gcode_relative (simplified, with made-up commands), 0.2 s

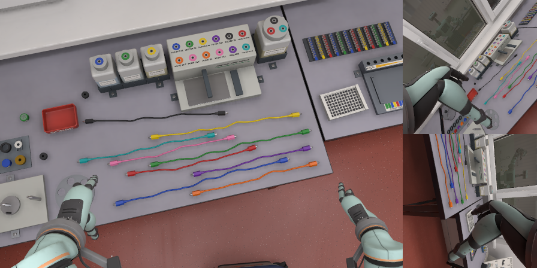R 428 -202 881, 22 -44 -87, 89 45 0, 61, tips 13 -11 103, 13 89 104, 5 37 63. L 446 369 1152, 0 0 -100, -100 0 0, 61, tips 13 11 103, 13 -89 104, 5 -37 63. Base. Camera 391 186 1801, 26 -2 -97, -8 -100 0

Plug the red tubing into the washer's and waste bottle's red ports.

T1 G91 G1 X-2.3 Y0.0 Z1.0 A0.0 B-0.2 C0.0 S60.7
T2 G91 G1 X-3.3 Y0.1 Z0.9 A0.0 B0.0 C0.0 S60.5
M100 (base) 23.0 -0.2 0.8
